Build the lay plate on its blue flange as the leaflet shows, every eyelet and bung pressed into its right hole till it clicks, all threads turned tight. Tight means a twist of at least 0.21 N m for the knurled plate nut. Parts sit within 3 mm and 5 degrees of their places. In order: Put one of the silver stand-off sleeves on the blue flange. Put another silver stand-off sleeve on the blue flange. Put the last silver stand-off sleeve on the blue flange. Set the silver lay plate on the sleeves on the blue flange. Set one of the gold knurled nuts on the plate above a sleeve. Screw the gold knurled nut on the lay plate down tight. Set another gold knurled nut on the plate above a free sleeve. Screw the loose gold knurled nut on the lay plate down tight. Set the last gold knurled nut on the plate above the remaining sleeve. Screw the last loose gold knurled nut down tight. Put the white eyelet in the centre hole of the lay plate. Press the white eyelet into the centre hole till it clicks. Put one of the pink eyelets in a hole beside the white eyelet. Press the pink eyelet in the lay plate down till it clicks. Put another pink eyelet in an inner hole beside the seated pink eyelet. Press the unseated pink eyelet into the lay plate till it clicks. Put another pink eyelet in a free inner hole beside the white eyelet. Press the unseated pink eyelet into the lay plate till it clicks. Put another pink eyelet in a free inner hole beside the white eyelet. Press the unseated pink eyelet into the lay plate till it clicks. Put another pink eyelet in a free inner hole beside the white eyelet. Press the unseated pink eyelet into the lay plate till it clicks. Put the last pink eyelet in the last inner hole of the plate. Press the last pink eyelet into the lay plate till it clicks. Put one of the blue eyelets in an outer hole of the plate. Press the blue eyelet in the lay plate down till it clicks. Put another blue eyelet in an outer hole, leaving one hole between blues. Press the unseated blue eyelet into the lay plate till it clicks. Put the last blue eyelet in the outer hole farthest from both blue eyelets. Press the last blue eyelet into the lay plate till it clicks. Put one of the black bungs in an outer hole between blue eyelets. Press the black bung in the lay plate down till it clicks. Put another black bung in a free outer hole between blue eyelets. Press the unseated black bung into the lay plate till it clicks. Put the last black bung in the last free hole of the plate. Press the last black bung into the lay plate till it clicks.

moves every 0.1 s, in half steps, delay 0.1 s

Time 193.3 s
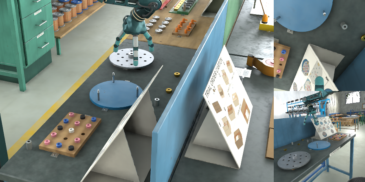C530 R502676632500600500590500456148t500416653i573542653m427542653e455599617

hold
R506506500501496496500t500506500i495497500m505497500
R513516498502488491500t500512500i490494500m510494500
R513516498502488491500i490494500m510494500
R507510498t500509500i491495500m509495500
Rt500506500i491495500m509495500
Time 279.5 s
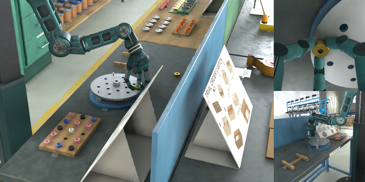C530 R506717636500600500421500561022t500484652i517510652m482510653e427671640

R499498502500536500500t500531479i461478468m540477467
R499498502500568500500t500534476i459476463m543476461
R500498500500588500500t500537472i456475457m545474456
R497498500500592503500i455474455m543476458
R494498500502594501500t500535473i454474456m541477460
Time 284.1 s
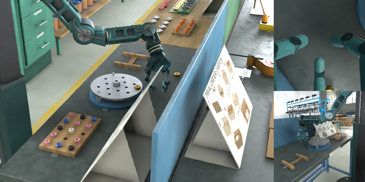C530 R531720641512599500454506589042t500471652i525515653m475515652e451660646

B530498441
B534498434
R503502500 B534498435
B531498442
R497498497 B524499453
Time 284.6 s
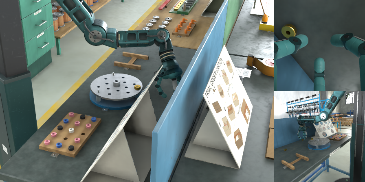C530 R543720623512599497473506596042t500471652i525515653m475515652e465660644

B515499471
hold
R497496503
hold
R499498502
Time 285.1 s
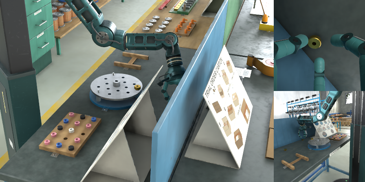C530 R547720614511599496482506598042t500471652i525515653m475515652e471660642

hold
hold
R510500498
R518498494
R525498493
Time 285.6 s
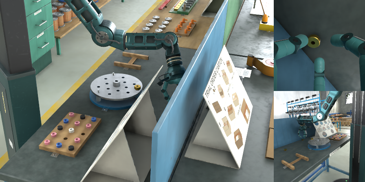C530 R547720614511599496482506598042t500471652i525515653m475515652e472659642

R524500494
R515500497
hold
R500500500
hold
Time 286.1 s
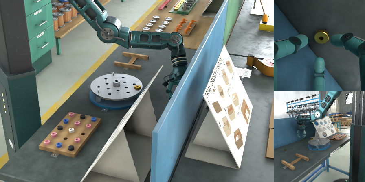C530 R552720613511599496482506598042t500471652i525515653m475515652e477655641

R498502499
R500518500
R500534500
R502542501
R500540500
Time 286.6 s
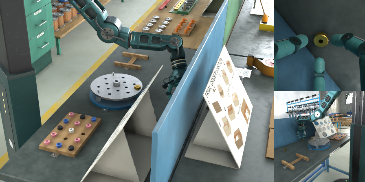C530 R551724613512599496482506598042t500471652i525515653m475515652e477655641

R499526502
hold
hold
hold
Rt500505500i496497500m504498500
